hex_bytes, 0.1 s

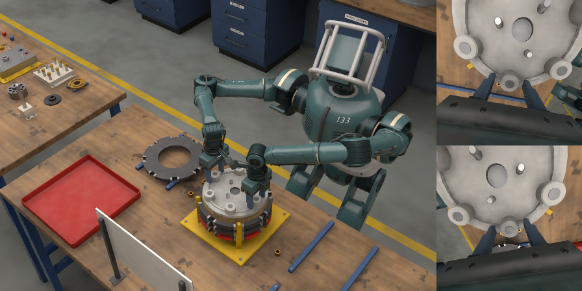R -52 1303 1262, 0 100 1, -66 1 -75, 58. L 91 1303 1137, 0 100 -1, 65 0 76, 58. Base. Camera 1490, -2 68 74, 100 3 0

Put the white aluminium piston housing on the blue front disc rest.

7FE8057FE800800800D5A8038017FC8097F6800D5B800800800
